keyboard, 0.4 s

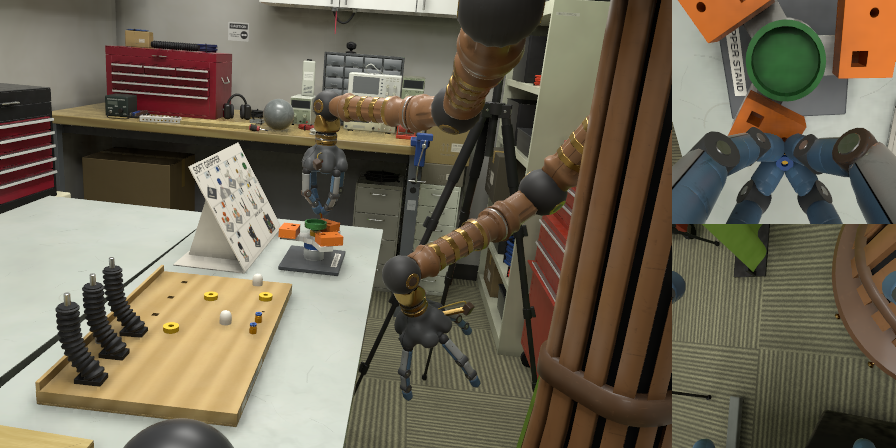R 289 691 1278, 42 85 30, -66 52 -54, 195, tips 0 -110 179, 109 0 179, 0 109 179, -109 0 179. L -9 433 1637, 1 100 0, -82 1 -58, 8, tips 0 14 178, 13 0 179, 0 -14 179, -14 0 179. Base. Camera 1311, 2 28 96, 100 -7 0

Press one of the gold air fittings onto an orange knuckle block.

L> f8 x8 thumb -1 0 -1 middle -1 -1 0
